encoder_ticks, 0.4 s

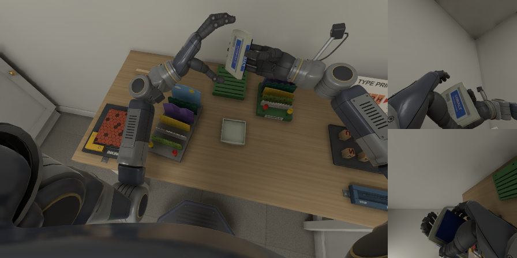R joints 52 59 -82 87 138 -43 44, 516 -21 329, -26 92 28, 80 37 -47, 87, tips 14 -4 124, 21 97 125, 4 98 125, -13 99 121, -28 94 107. L joints -13 11 15 99 105 -55 -51, 492 12 335, 25 -96 -12, -50 -3 -86, 96, tips 15 24 116, 21 -118 117, 4 -118 118, -12 -119 114, -29 -115 94. Torso joints 695. Base. Head 12 62. Camera 96 13 657, 46 10 -88, 21 -98 0
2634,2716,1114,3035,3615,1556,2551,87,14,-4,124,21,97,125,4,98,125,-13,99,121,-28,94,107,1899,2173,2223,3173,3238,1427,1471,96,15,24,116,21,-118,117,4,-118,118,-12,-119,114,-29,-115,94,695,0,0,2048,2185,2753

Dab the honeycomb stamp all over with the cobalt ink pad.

2635,2716,1114,3035,3615,1556,2551,73,15,14,126,20,87,127,4,94,125,-13,95,122,-28,95,107,1869,2191,2206,3135,3247,1459,1430,96,15,17,120,21,-111,121,4,-110,123,-12,-111,119,-29,-109,99,695,0,0,2048,2185,2752
